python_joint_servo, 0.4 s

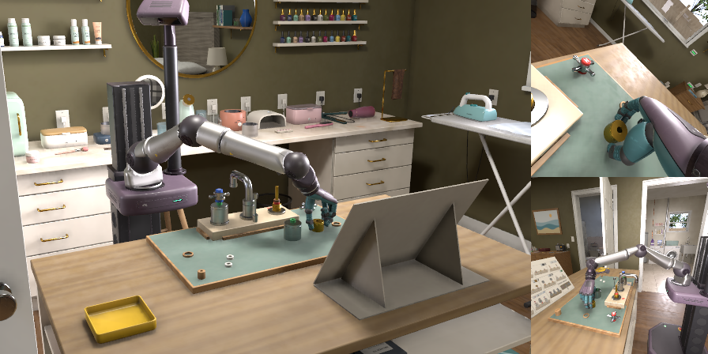R joints -15 65 32 40 7 68 -77, 615 383 40, 0 -1 -100, -20 98 -1, 43, tips 15 18 124, 24 76 125, 7 76 125, -10 40 65, -21 39 59. Torso joints 573. Base. Camera 2002 -533 674, -85 45 -28, 47 89 1
arm.servo_j([-0.254, 1.141, 0.551, 0.703, 0.127, 1.185, -1.349])
arm.gripper.move(0.043)
arm.move_thumb(0.015, 0.018, 0.124)
arm.move_index(0.024, 0.076, 0.125)
arm.move_middle(0.007, 0.076, 0.125)
arm.move_ring(-0.010, 0.040, 0.065)
arm.move_little(-0.021, 0.039, 0.059)
torso.move(0.573)
base.move(0.000, 0.000, 0.000)

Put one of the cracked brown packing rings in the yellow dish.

arm.servo_j([-0.267, 1.089, 0.551, 0.640, 0.129, 1.280, -1.296])
arm.move_thumb(0.015, 0.017, 0.124)
arm.move_index(0.023, 0.076, 0.125)
arm.move_ring(-0.010, 0.041, 0.066)
arm.move_little(-0.021, 0.039, 0.060)
